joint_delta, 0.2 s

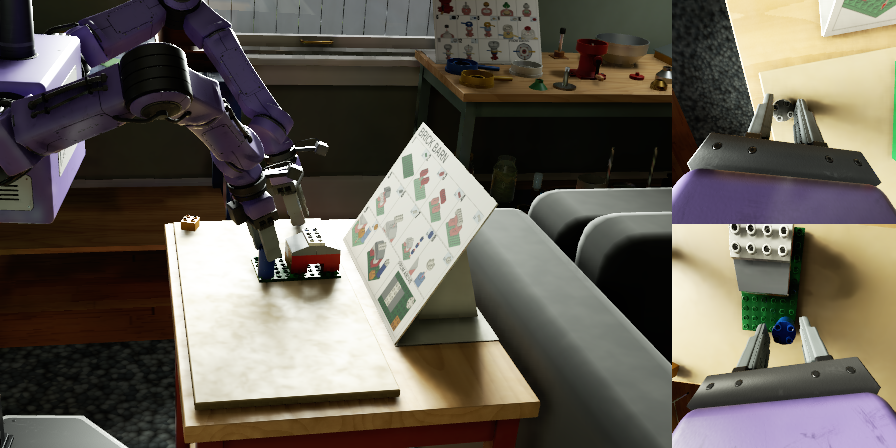R joints 123 19 47 111 81 49 48, 490 -44 80, 28 12 -95, 41 -91 0, 43. L joints 120 35 32 102 82 40 37, 565 216 32, 33 -8 -94, -23 -97 0, 31. Torso joints 656. Base. Camera 444 -1608 837, 10 91 -41, 99 -8 7

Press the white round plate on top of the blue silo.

R538529511523528526463500 L531496509520515524491487 B500500500
